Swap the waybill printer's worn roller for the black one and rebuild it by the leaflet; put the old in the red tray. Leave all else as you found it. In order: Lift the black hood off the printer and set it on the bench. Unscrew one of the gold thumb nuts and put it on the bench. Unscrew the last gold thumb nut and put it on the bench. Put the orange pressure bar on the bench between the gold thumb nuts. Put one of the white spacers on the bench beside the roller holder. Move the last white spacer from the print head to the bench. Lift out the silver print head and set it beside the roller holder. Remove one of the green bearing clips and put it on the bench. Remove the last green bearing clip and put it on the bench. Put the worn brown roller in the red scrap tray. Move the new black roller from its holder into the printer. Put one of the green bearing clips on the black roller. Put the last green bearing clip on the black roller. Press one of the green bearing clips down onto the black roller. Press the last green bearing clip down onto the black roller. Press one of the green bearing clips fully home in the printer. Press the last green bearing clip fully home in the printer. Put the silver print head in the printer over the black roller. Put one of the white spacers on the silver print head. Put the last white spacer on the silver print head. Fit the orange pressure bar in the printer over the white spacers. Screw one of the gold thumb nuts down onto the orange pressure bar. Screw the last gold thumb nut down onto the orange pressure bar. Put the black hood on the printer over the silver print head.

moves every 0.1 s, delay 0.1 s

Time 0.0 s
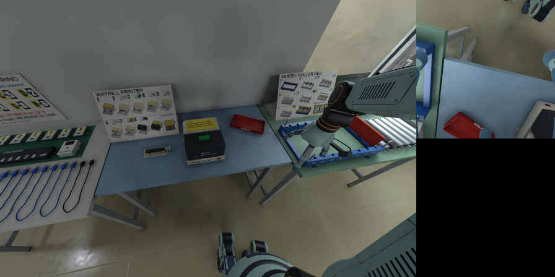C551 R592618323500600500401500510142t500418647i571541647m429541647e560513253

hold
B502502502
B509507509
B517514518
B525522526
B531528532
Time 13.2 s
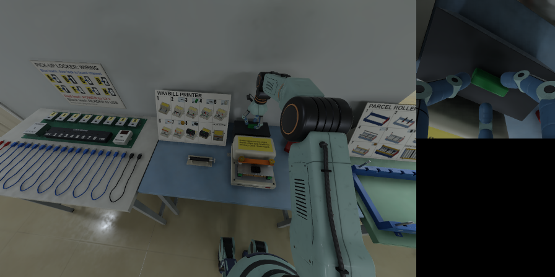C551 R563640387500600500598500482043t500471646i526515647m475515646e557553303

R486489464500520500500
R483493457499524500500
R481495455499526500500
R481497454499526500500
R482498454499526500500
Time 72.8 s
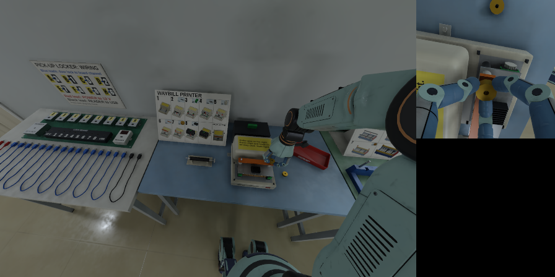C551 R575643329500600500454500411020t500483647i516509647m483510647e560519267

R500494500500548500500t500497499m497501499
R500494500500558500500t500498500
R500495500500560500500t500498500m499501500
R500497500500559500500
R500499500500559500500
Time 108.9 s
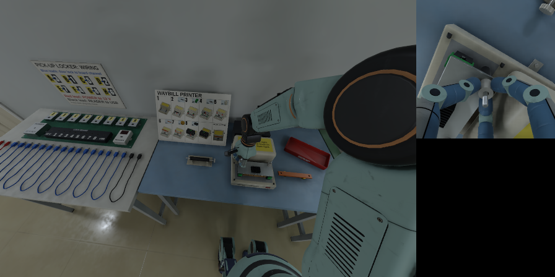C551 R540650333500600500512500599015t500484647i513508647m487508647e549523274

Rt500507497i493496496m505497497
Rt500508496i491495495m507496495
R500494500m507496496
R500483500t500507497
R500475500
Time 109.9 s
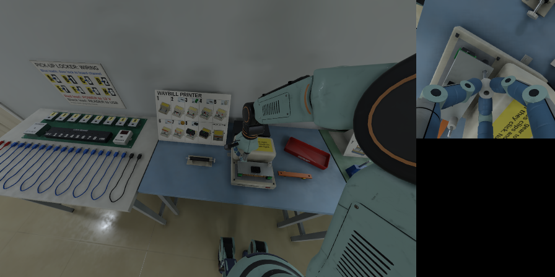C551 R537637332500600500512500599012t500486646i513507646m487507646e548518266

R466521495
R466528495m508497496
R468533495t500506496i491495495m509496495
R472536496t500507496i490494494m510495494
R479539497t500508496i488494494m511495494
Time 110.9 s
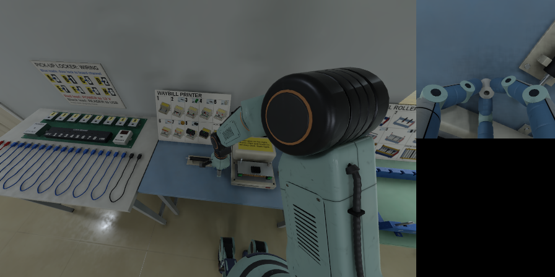C551 R514669329500600500512500599012t500487646i513507646m488507646e535533285

R500506500
hold
Rt500506497i490495495m509497496
Rt500507497i489495494m510496495
Ri489494494m511496495
R500501500t500503499i495497498m505498498
R500500500t500499500i500500501m499500500
R500499500t500498500i502501500m498501500
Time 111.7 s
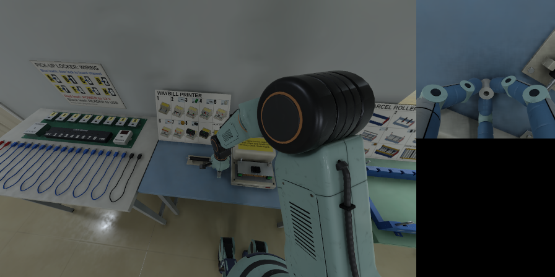C551 R514670329500600500512500599013t500486647i513507647m487507646e535534286

R500499500t500496500i504502500m496502500
R500494500
R500487500t500497500m498501500
R501476500i501501500
R503464500m500501500
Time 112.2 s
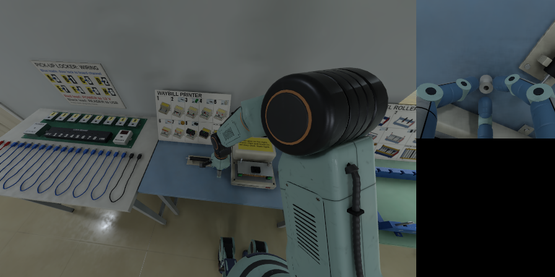C551 R514664329500600500512500599022t500481647i517509647m483509646e536530282

R508457500t500499500
R516455499
R525459499
R532464500
R538470501
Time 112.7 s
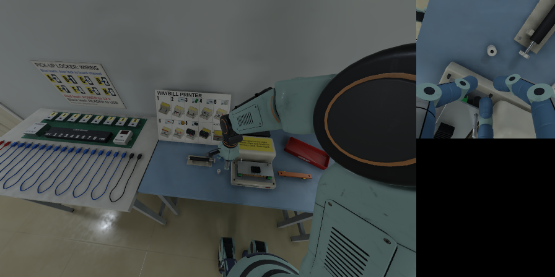C551 R525642329499600500512500599023t500480647i517510647m483510646e545519268

R543477500m499500501
R547484500
R548489500
R549494501
R549499500
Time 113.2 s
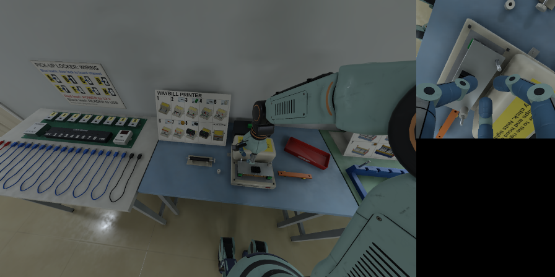C551 R550633329499600500512500599023t500480647i517510647m482510647e553515261

R549504500
R548508501
R541512501
R530516500
R516521500
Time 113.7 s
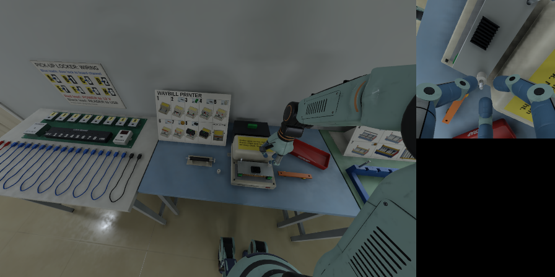C551 R573638328499600500512500599023t500480647i517510647m482510647e559517264

R506525500
R501525501
R500522501
R500514500
R500506499
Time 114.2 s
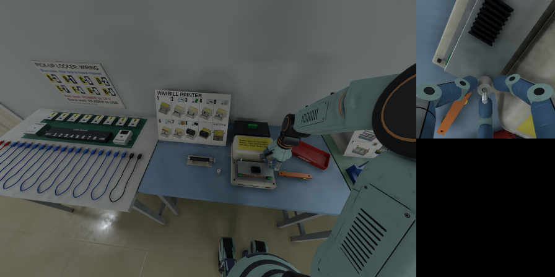C551 R575650329500600500512500599023t500480647i517510647m482510647e561522272

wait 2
Rt500501500i499499500m502499500
Rt500505500i496497500m505497500
hold
Rt500505500i495498500m505497499
Rt500505500i495498500m506497499
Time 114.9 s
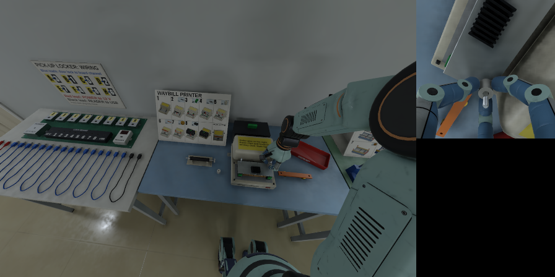C551 R575650328500600500512500599016t500484647i514508647m486508647e561522272

Rt500502499i497498498m504498498
Rt500505497i493496496m507496496
Rt500508495i489494493m511494493
hold
R500493500i489494494m511494494
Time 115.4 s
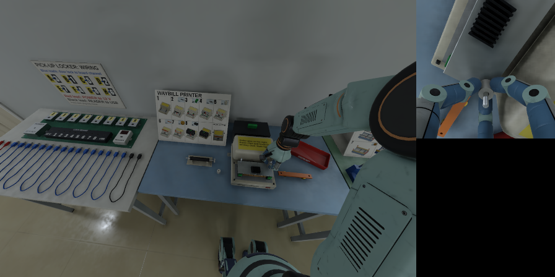C551 R575650328500600500512500599012t500486646i513507646m488507646e561522272

R500483500
R500475500
R500472500
R503477496
R508487490
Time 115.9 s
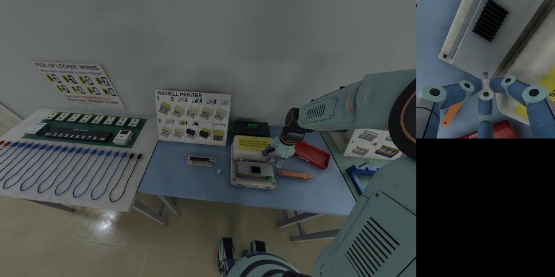C551 R575639328500600500512500599012t500486646i513507646m488507646e560517264

R515501482
R522514473
R527523469
R527528468
R526532468
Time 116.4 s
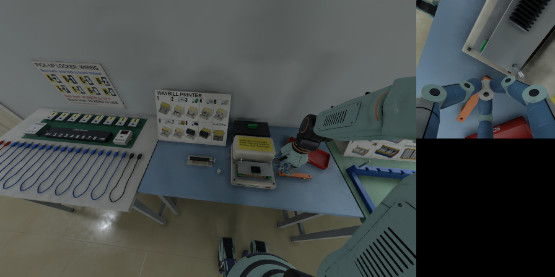C551 R585644316500600500512500599012t500486646i513507646m488507646e563517262

R525534470
R521537475
R516540481
R510534488
R504525495
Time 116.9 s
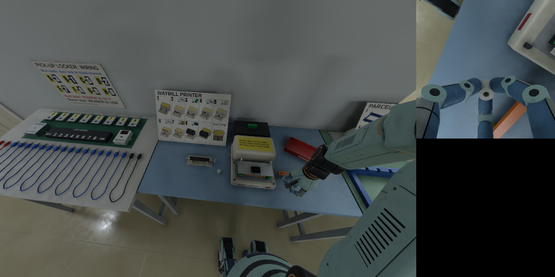C551 R596664302500600500512500599012t500486646i513507646m488507646e574524271

R501517499
R500510500
R500505500
hold
Ri489493494m510495495
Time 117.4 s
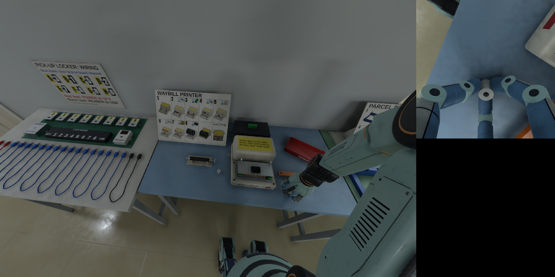C551 R597671301500600500512500599012t500486646i513507646m488507646e576527275

hold
Ri490493494m510496495
Rt500504499i495497498m505498498
R499500500t500499500i500501500m499500500
R499499500t500498500i502501500m498501500
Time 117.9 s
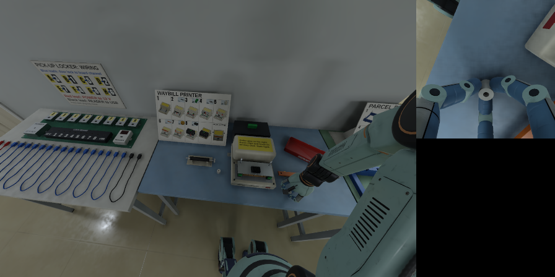C551 R597671301500600500512500599014t500485646i513507647m487507647e576527275

R500499500t500496500i504502500m496502500
R500494500t500488500i510506500m490506500
R500486500t500485500i513508500m487508500
R497475501500495500500t500489500i510506500
R491466504500488500500
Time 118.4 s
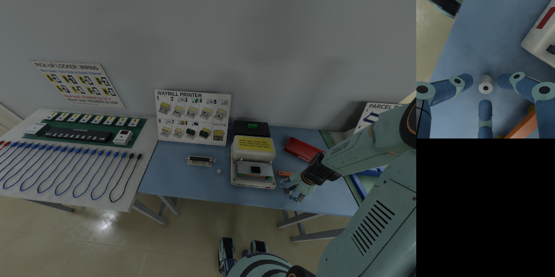C551 R596664301500600500509500600042t500470646i525514647m475514647e573523270

R481463509500479500500
R472467514499469500500
R466471518499462500500
R463476519500459501500
R462480520500457501500
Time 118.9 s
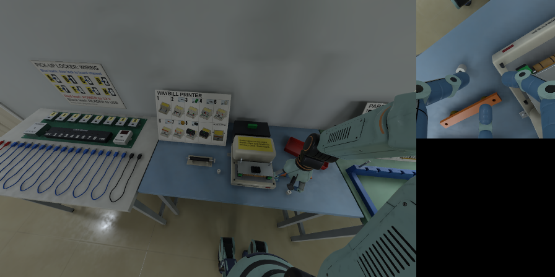C551 R581647309501600500452500588046t500469646i527515647m473516647e561515260

R461484521500456501500
R461488521500455501500
R460492521500455501500
R466502518500462501500
R476513512500473501500
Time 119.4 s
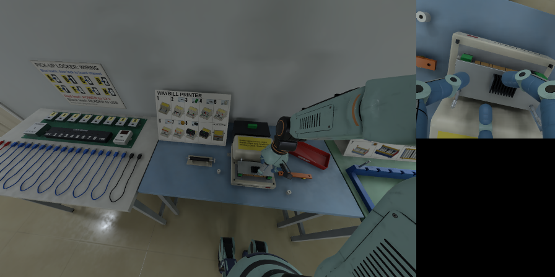C551 R561642320500600500403500525046t500469646i527515647m473516647e555516261

R487519507500485501500
R495522503501494500500
R500517500
hold
hold
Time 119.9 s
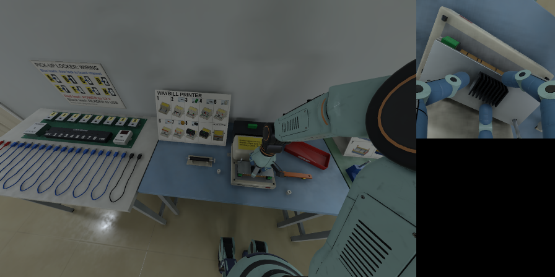C551 R557651322500600500401500511046t500469646i527515647m473516647e555519268

R500500500t500501500i499500500m501499500
Rt500505500i496498500m504498500
hold
Rt500505500i496498500m504498500
Rt500505500i496498500m504498500
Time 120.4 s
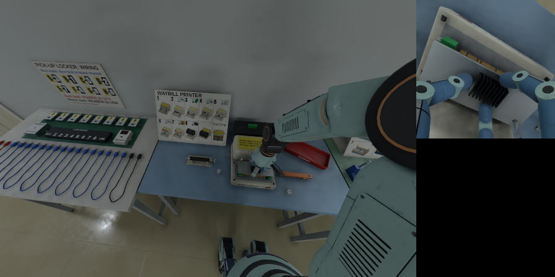C551 R557651322500600500401500512037t500474646i523513647m476514647e555519268

Rt500505500i496498500m504497500
Rt500505500i496497500m504497500
Rt500499500i500500499m504497500
Rt500502499i497499499m502499499
Rt500506498i492496497m507497497
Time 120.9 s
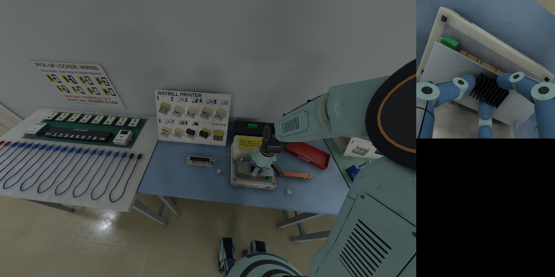C551 R557651322500600500401500512031t500477647i522512647m480511647e555519268

Rt500510496i487493495m511494494
R500495500t500508497i489494496m510495496
R500487500
R499481500
R499477500
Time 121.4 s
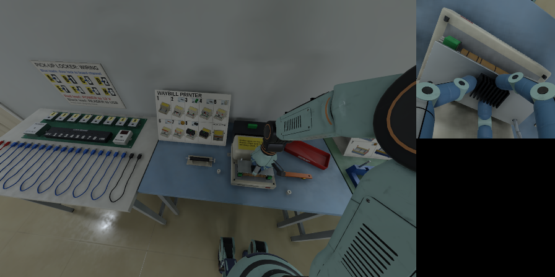C551 R557646322500600500401500512028t500479646i520511646m480510646e555517265

R500478500t500508497i489495495m511496495
R500481500t500509496i488494494m513495494
R500488500t500510496i486494494m514494494
R500494500
Rm514494493
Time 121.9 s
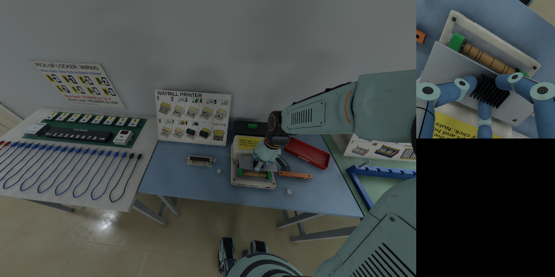C551 R557638322500600500401500512026t500480646i519511646m481510646e554515259

Ri486493493
hold
R498494500
R495483500
R483479500
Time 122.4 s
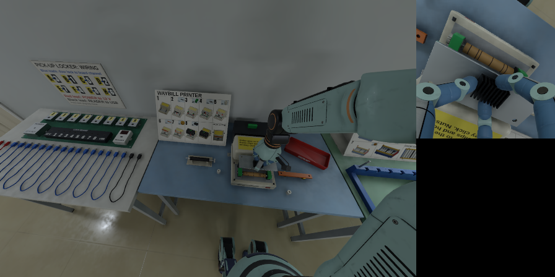C551 R556635322500600500401500512026t500481646i519511646m481510646e554514257

R466483500m514495493
R454492500
R449501500499499501500
R449508500
R449511500
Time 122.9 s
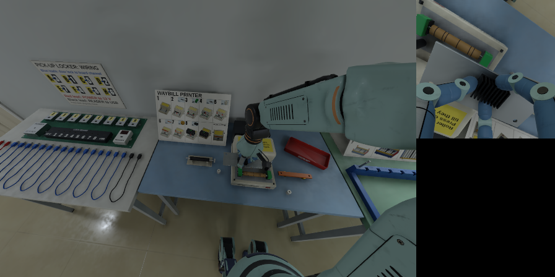C551 R533632322500600500401501511026t500481646i520511646m481510646e549514257

R449514500
R450516500i485494493m514495494
R450518501
R451520501
R452522500501499501500
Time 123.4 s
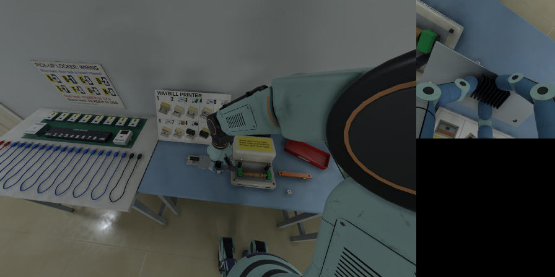C551 R506641323501600499401501511026t500481646i519511646m481510646e538519267

R452524500
R453525500
R455527500
R462530500500500501500t500508497i485494493m515496494
R471533500
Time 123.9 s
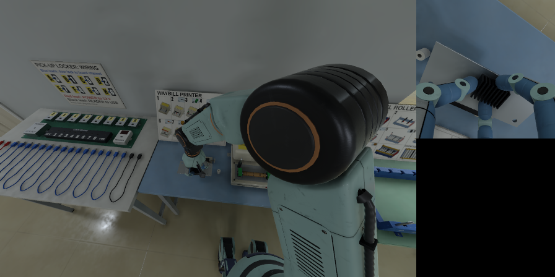C551 R482655323500600500400501510026t500481646i519511646m481510646e523530277

R482530501
R493523501
R499516500
R501510499
R501505500
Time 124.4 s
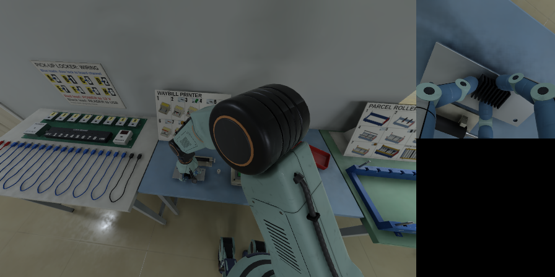C551 R477667323500600500400500510026t500481646i519512646m481511646e516537282

R500502500
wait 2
Rt500507497i485494493m514495494
Rt500503498i492497497m507498497
Rt500499500i501500500m500501500
Rt500498500i502501500m498501500
R500499500t500496500i503502500m497502500
